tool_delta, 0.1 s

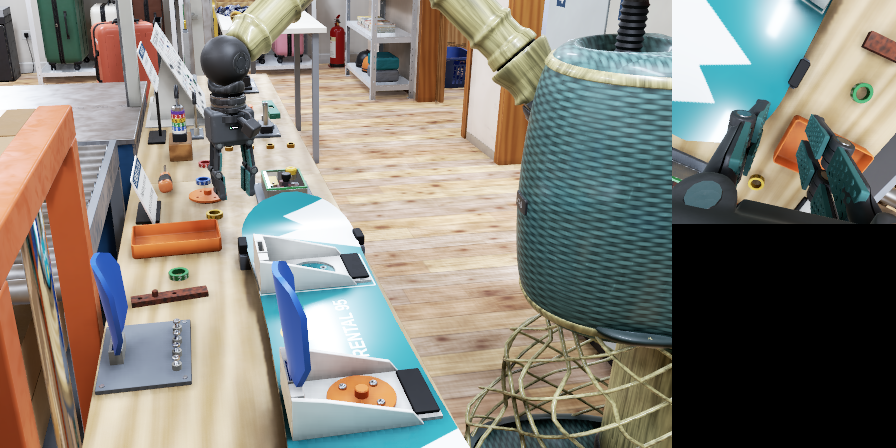R -189 461 1260, 1 100 0, -91 1 -41, 41. Base. Camera 600, 0 39 92, 100 0 0

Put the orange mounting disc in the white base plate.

R446497499500499493500 B500500500
